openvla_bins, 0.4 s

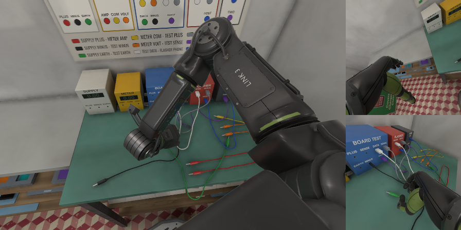R -36 83 628, -21 30 93, 89 -34 31, 10, tips 17 29 106, 18 65 108, 6 44 74, -10 40 66, -22 39 60. L -436 178 262, 0 65 76, 49 66 -57, 96, tips 15 12 123, 21 -106 124, 4 -106 125, -13 -107 122, -28 -104 102. Base. Head -29 50. Camera 574, 0 -65 -76

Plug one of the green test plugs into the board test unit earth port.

127 131 132 130 121 120 27 128 128 128 128 128 128 128 128 128 128 128 128 128 128 128 128 128 128 128 128 128 255 128 128 128 128 128 128 128 128 128 128 128 128 128 128 128 128 128 128 128 128
